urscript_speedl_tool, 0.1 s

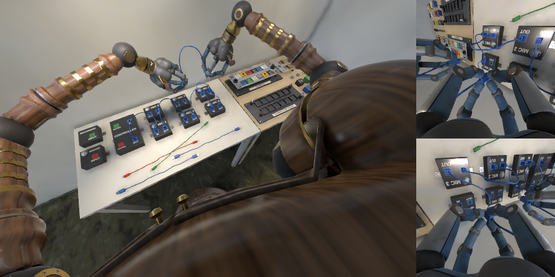R 3 508 685, -47 88 -8, -82 -40 40, 17, tips 0 -18 176, 20 -3 178, -3 19 177, -14 0 175. L -139 513 611, 59 73 35, -7 48 -87, 19, tips 0 19 176, 20 3 177, -2 -20 177, -16 0 175. Base. Camera 758, 0 88 47, 100 0 0

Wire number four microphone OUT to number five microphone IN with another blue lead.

speedl(in_tool([-0.131, 0.074, 0.115, 0.00, 0.00, 0.00]), a=5) # right
rq_move(252) # right
set_thumb([0.000, 0.000, 0.000]) # right
set_index([0.000, 0.000, 0.000]) # right
set_middle([0.000, 0.000, 0.000]) # right
set_ring([0.000, 0.000, 0.000]) # right
speedl(in_tool([-0.156, -0.069, 0.080, 0.00, 0.00, 0.00]), a=5) # left
rq_move(250) # left
set_thumb([0.000, 0.000, 0.000]) # left
set_index([0.000, 0.000, 0.000]) # left
set_middle([0.000, 0.000, 0.000]) # left
set_ring([0.000, 0.000, 0.000]) # left
set_base([0.000, 0.000, 0.00])
